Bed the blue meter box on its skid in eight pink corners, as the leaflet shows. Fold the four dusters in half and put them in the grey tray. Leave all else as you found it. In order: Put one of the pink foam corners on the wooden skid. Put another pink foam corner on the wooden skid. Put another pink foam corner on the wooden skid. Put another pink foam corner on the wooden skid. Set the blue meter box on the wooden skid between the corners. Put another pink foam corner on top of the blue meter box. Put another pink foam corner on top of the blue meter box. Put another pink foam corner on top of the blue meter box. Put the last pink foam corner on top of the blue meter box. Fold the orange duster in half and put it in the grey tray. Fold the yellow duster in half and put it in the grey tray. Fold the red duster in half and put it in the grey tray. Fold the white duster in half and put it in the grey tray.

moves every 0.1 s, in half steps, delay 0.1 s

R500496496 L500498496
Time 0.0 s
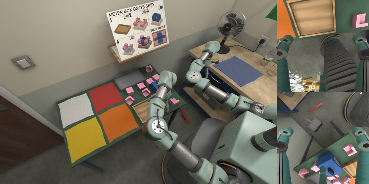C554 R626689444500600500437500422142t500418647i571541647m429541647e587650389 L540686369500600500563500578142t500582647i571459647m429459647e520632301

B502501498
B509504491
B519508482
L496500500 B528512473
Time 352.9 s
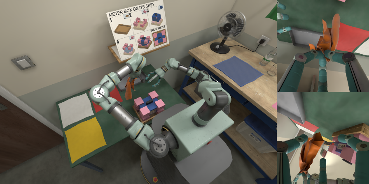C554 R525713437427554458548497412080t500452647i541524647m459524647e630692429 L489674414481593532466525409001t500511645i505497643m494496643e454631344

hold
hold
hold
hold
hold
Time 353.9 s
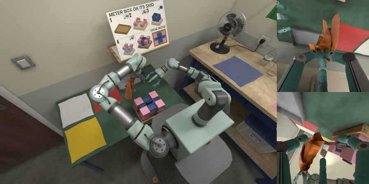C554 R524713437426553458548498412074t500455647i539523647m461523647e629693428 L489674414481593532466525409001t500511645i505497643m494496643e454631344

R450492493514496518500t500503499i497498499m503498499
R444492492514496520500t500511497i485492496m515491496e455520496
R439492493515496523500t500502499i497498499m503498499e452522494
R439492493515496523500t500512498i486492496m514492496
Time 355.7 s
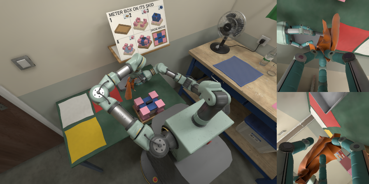C554 R494710434414533462549537421049t500467647i528516647m472516647e606704423 L489674414481593532466525409001t500511645i505497643m494496643e454631344

R492496494493502496500t500513496i484491494m516491494
R487496494489502495500t500503499i496498499m504498499
R486496493487504494500t500510497i488493495m511493496
R486494493487504494500t500495502i507504503m494504503
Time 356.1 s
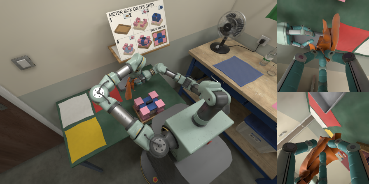C554 R493710434414533461549532419028t500476645i518511644m481511644e604703423 L489674414481593532466525409001t500511645i505497643m494496643e454631344

R484494492487504494500
R484494492487504494500
R484496492487504494500
R480498490489504495500
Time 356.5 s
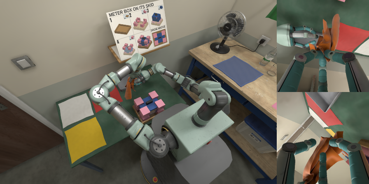C554 R490709433414533461548523415039t500472646i524514646m477514646e602702423 L489674414481593532466525409001t500511645i505497643m494496643e454631344

R477500489491502496500
R470502483495502497500
R469504482
R475506483
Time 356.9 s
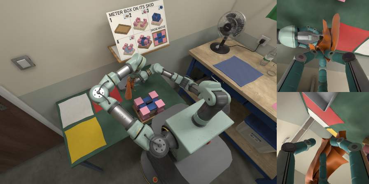C554 R485710431414533460547518414040t500472646i524514647m476514646e597702423 L489674414481593532466525409001t500511645i505497643m494496643e454631344

R482504487
hold
R497498496
hold
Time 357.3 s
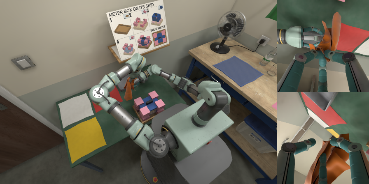C554 R482711429414533460547518413040t500472646i524514647m476514646e595702422 L489674414481593532466525409001t500511645i505497643m494496643e454631344

hold
hold
hold
R504496497
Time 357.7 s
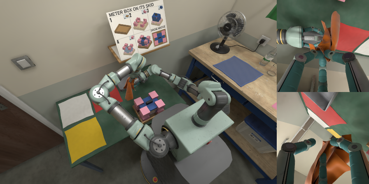C554 R482711429414533460547518413040t500472646i524514647m476514646e595702422 L489674414481593532466525409001t500511645i505497643m494496643e454631344

hold
hold
hold
Ri499500500
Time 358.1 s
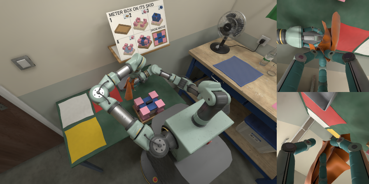C554 R482711429414533460547518413040t500472646i524514647m476514646e595702422 L489674414481593532466525409001t500511645i505497643m494496643e454631344

Rt500505500i496497500m504497500
hold
Rt500505500i496497500
Rt500505500i495498500m504498500
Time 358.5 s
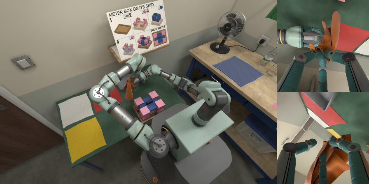C554 R482711429414533460547518413032t500476646i521512647m479512646e595702422 L489674414481593532466525409001t500511645i505497643m494496643e454631344

Rt500505500i495498500m504498500
Rt500505500i495498500m504498500
Rt500505500i496497500m504498500
Rt500505500i496497500m504498500
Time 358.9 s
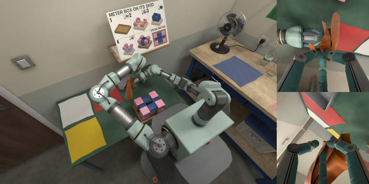C554 R482711429414533460547518413021t500482646i516510647m483510646e595702422 L489674414481593532466525409001t500511645i505497643m494496643e454631344

Rt500505500i495497500m504498500
Rt500505500i495497500m504497500
Rt500505500i495497500m504497500
Rt500505500i495497500m504497500
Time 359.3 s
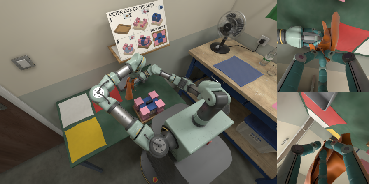C554 R482711429414533460547518413010t500488647i511506647m488507647e595702422 L489674414481593532466525409001t500511645i505497643m494496643e454631344

Rt500505500i495497500m504498500
Rt500505500i495497500m505498500
Rt500506500i494496499m505497500
Rt500507499i492495498m505497499
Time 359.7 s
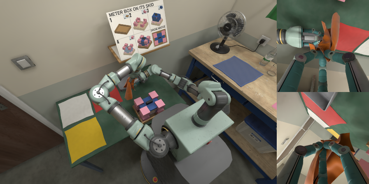C554 R482711429414533460547518413003t500492648i508505649m491505648e595702422 L489674414481593532466525409001t500511645i505497643m494496643e454631344

Rt500503498i496497498m507496499
Rm508496498
Rt500506497i494495496m504497497
Rt500517492i481488488m516490489
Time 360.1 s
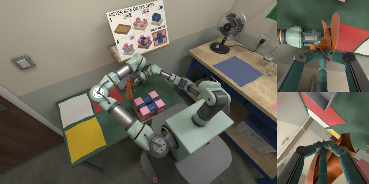C554 R482711429414533460547518413001t500491648i507505649m494504649e595702422 L489674414481593532466525409001t500511645i505497643m494496643e454631344

Rt500526485i471482476m526484477
Rt500531479i465477467m532480469
hold
hold
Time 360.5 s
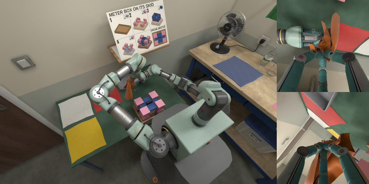C554 R482711429414533460547518413000t500493648i505504648m496503646e595702422 L489674414481593532466525409001t500511645i505497643m494496643e454631344

Rm530482472
hold
Rm529482473
Rm528482474
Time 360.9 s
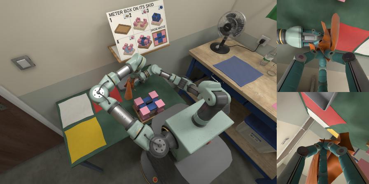C554 R482711429414533460547518413000t500493648i506504649m498503645e595702422 L489674414481593532466525409001t500511645i505497643m494496643e454631344

hold
hold
hold
hold
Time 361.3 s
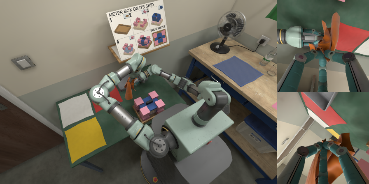C554 R482711429414533460547518413000t500493649i507504649m498503644e595702422 L489674414481593532466525409001t500511645i505497643m494496643e454631344

Ri464479466
hold
hold
hold
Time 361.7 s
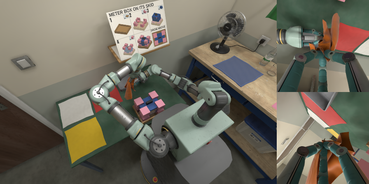C554 R482711429414533460547518413000t500493648i507504649m499503644e595702422 L489674414481593532466525409001t500511645i505497643m494496643e454631344

hold
hold
hold
hold
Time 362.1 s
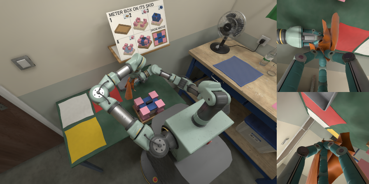C554 R482711429414533460547518413000t500493648i507504649m499503644e595702422 L489674414481593532466525409001t500511645i505497643m494496643e454631344

hold
hold
hold
hold
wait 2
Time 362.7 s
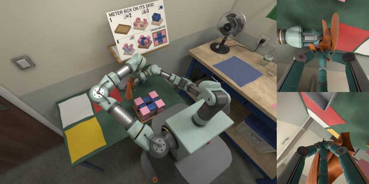C554 R482711429414533460547518413000t500493648i507504649m500502644e595702422 L489674414481593532466525409001t500511645i505497643m494496643e454631344

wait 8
Rm526483476
hold
hold
hold
hold
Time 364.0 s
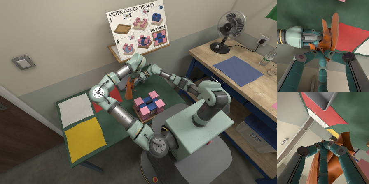C554 R482711429414533460547518413000t500493648i507504649m500503644e595702422 L489674414481593532466525409001t500511645i505497643m494496643e454631344

hold
R503496499501500498500 L502498496500502500500
R506494501503502499500e503490508 L502498496499504502500
R511492501506502496500 L501498498497510505500
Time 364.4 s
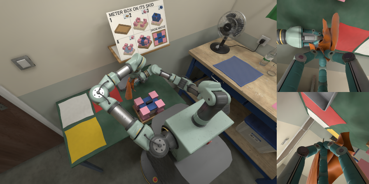C554 R482711429414534461547518413000t500493648i508504649m500502643e596701422 L489675414481593532465525410001t500511645i505497643m494496643e454631343

R515492501509504495500 L501498498498514508500
R519488503510506494500 L503498499497520510500
R521488503512506495500 L502498496497522510500
R522486506512506493500 L501498498497524512500
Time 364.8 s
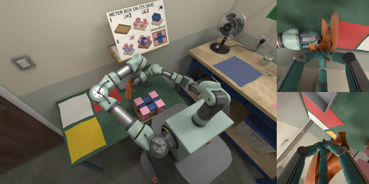C554 R485710430414539466545521413000t500493648i508504649m500502643e600699425 L489675414480592533454521414001t500511645i505497643m494496643e454630343

R522486504512506493500 L501498498497526512500
R522486504513508491500 L501498498496526513500
R522486504514506494500 L501498498496526513500
R522486504514506494500 L501498498497526514500
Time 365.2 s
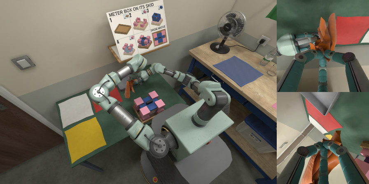C554 R489708432415545473542527413000t500493648i508503649m500503643e605696427 L489675414478591534440514422001t500512645i505497643m494496643e454628343

R522488504514506494500 L502500496497526512500
R522488504513508491500 L502500496497526512500
R521486503513508491500 L501498498497526512500
R522486506513508491500 L501498498497526512500
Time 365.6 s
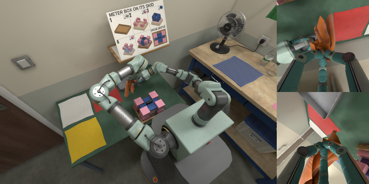C554 R493706433416551481540532414000t500493648i508503649m501503643e609692429 L489675414477591536427508433001t500512645i505497642m494496643e454627342

R522486504512506493500 L501498498497526512500t500478486
R522488504514506494500 L501498498497526512500
R522486504514506494500 L501498498498526513500
R521488503513506491500 L502500496498526513500
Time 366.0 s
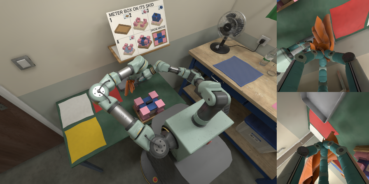C554 R497705435418556489538538415000t500493648i508503649m501503643e612688431 L489675414476590538416501445000t500511645i505497642m494496643e454626342

R521486503513506491500 L502500496497526512500
R521488503513506491500 L501500498496526513500
R521486503514506494500 L501498498496526513500
R521486503512508493500 L501498498497526512500
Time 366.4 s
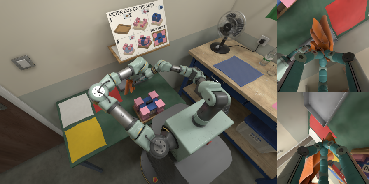C554 R500703436421561497536543417000t500493648i508503649m501503643e615684432 L489676414475588539409492460000t500511645i505497642m494496643e454625341

R521488503513508491500 L501498498497526512500
R520486501513506491500 L499498497497526512500
R519486503513506491500 L501498498497526514500
R518486500512506493500 L501498498497524514500e502490496
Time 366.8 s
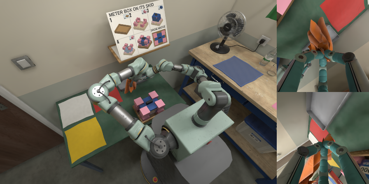C554 R504701437424565505535547419000t500493648i508503649m501503643e616681433 L489676414475587542404484476000t500512645i505497642m494496643e454624340

R518484500512508493500 L502500496497524514500
R518482500513508491500 L502500496497524514500
R516480499513508491500 L501500498497524516500
R513480495513508491500 L500498500497522516500
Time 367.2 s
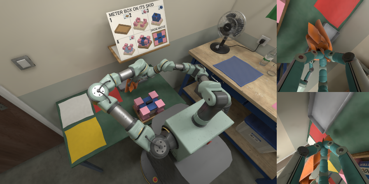C554 R507699438428568514534552422000t500493648i508503649m501503643e617677434 L489676414473586544404475491000t500512645i505497642m493497643e454622339

R513480495512508493500 L501500498496522518500
R512480495512508493500 L501500498497522519500
R513480495512508490500 L501500498497522519500
R512478495512508490500 L500500500497522519500
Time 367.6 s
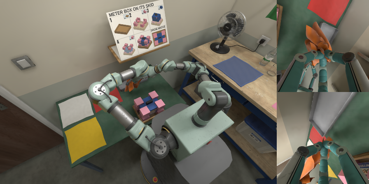C554 R509696438433570523533557424000t500493648i508503649m501503643e616672435 L489676415470584546407464505000t500512645i505497642m493497643e456621340

R513478495513508491500 L501498498497522519500
R512480495513508491500 L501500498497522519500
R513480495513508491500 L501500498497522519500
R512480495511508492500 L501500498497522519500
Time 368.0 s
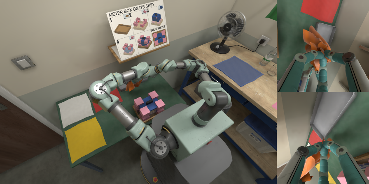C554 R512692438438572532532561427000t500493648i508503649m501503643e614666436 L489677415467581549413454518000t500512645i504497642m493497643e457619340

R512480495511508492500 L499500497497522519500
R512480495512508493500 L501500498497522519500
R512478495513508491500 L500500500497522519500
R513480495513508491500 L501500498497522519500
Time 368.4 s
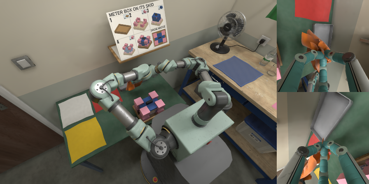C554 R514689437443572541532564430000t500493648i508503649m501503643e612661436 L488677415465578552423444530000t500512645i504497642m493497643e457617339

R513480495512508490500 L501500498497522519500
R513480495511508492500 L501500498497522519500
R512480495512508493500 L501500498497522519500
R512478495513508491500 L499500497497522519500
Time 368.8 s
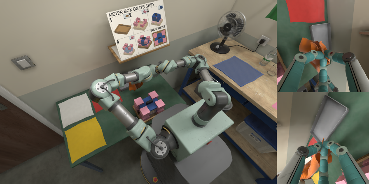C554 R516686437449571548532568434000t500493648i508503649m501503643e610655436 L488677416463574556435436541000t500512645i504497642m493497643e458616339

R512480495513508491500 L499500497497522519500
R513480495512508490500 L498500499497522519500
R513480495513508491500 L500500500497522519500
R513480495512508493500 L500500500498520517500e503492499
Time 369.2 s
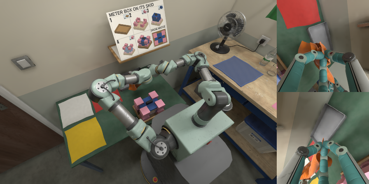C554 R519683437456570556533571438000t500493648i508503649m501503644e607648435 L488678416462571560449430551000t500512645i504497642m493497643e458615338

R511480496512508493500 L501498498498520517500
R511482496510506494500 L501500498497518514500
R509486495508506493500 L501500498498516513500
R506490496 L501500498500510509500
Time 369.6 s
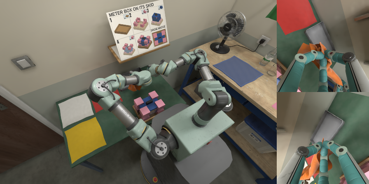C554 R521680437461568563533574441000t500493648i508502649m501503644e604643434 L488678416463568563462427557000t500512645i504497642m493497643e459613338

R504492497504502497500 L501498498499506506500
R504494497503502499500 L501498498500504504500
hold
hold
